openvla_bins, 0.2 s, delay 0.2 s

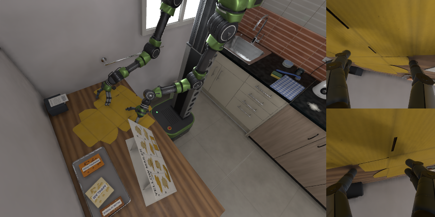R -478 -65 1171, -39 89 22, 80 45 -40, 110, tips 0 -64 146, 12 63 147, -12 63 147. L -242 70 1103, -75 46 48, 29 87 -39, 126, tips 0 75 145, 12 -74 147, -12 -74 147. Base. Camera 1834, 11 -57 -81

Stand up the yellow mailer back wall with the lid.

128 130 130 128 128 128 222 128 128 128 128 128 128 128 128 128 128 130 131 128 128 128 255 128 128 128 128 128 128 128 128 128 128 128 128
